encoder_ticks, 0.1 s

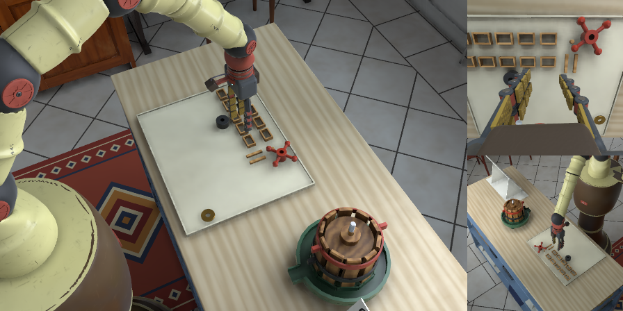R joints -7 36 31 75 -1 38 20, 663 68 118, -1 0 -100, -22 -98 1, 52. Torso joints 382. Base. Camera 127 -645 1163, 34 48 -81, 78 -62 -5
1970,2461,2405,2903,2039,2477,2277,52,382,0,0,2048

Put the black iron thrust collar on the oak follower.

1915,2481,2407,2888,2041,2465,2319,52,382,0,0,2048
